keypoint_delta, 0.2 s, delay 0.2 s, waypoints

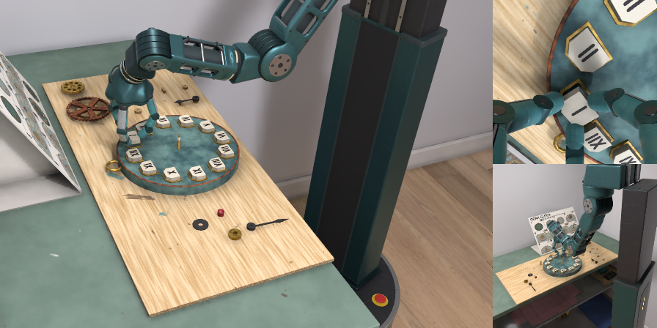R -179 832 1196, 0 100 0, 76 0 -65, 27, tips 0 -21 152, 20 11 152, -18 11 152. Base. Camera 889, 5 60 80, 100 -9 0

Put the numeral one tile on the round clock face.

R500509500511500491489500511t500505498i494496497m507496497 B500500500
